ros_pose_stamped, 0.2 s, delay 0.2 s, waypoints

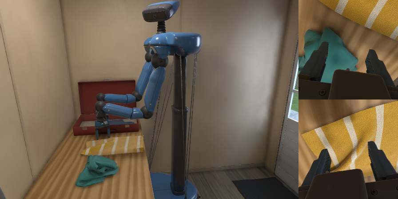R 515 -33 160, 0 0 -100, -100 0 0, 67. L 488 223 165, 0 0 -100, -97 -23 0, 68. Base. Camera 298 1511 785, -11 -96 -27, -99 12 -2
right_pose: {position: {x: 0.5148, y: -0.0329, z: 0.1601}, orientation: {x: 0.708, y: -0.706, z: -0.001, w: 0.002}}
right_gripper: {position: 0.0674}
left_pose: {position: {x: 0.4880, y: 0.2234, z: 0.1649}, orientation: {x: 0.785, y: -0.620, z: 0.000, w: 0.002}}
left_gripper: {position: 0.0681}
base: {forward: 0.0000, left: 0.0000, turn_left: 0.000}

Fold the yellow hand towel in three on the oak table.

right_pose: {position: {x: 0.5932, y: -0.0247, z: 0.1632}, orientation: {x: 0.707, y: -0.707, z: 0.000, w: 0.001}}
left_pose: {position: {x: 0.5592, y: 0.2386, z: 0.1677}, orientation: {x: 0.720, y: -0.694, z: 0.001, w: -0.001}}
